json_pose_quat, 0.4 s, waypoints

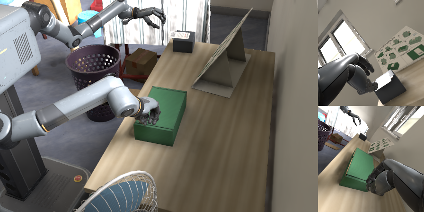R 656 -6 158, 3 14 -99, 22 97 14, 0, tips 17 37 123, 24 52 125, 6 51 125, -13 51 121. L 415 769 135, 74 12 -67, -66 -11 -75, 30, tips 17 -23 124, 26 -70 124, 6 -70 124, -15 -71 121. Base. Camera 1008 -766 926, -28 71 -64, 93 36 -2
{"right": {"position": [0.656, -0.006, 0.158], "rotation": [0.009, 0.111, 0.991, 0.070], "gripper": 0.000, "thumb": [0.017, 0.037, 0.123], "index": [0.024, 0.052, 0.125], "middle": [0.006, 0.051, 0.125], "ring": [-0.013, 0.051, 0.121]}, "left": {"position": [0.415, 0.769, 0.135], "rotation": [0.311, -0.696, 0.590, -0.266], "gripper": 0.030, "thumb": [0.017, -0.023, 0.124], "index": [0.026, -0.070, 0.124], "middle": [0.006, -0.070, 0.124], "ring": [-0.015, -0.071, 0.121]}, "base": [0.000, 0.000, 0.000]}

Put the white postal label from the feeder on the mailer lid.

{"right": {"position": [0.656, -0.007, 0.158], "thumb": [0.018, 0.049, 0.120], "index": [0.023, 0.045, 0.122], "middle": [0.006, 0.048, 0.123], "ring": [-0.013, 0.052, 0.121]}, "left": {"position": [0.428, 0.770, 0.094], "rotation": [0.369, -0.670, 0.564, -0.312], "thumb": [0.017, -0.024, 0.123], "index": [0.025, -0.070, 0.124], "ring": [-0.015, -0.070, 0.121]}}
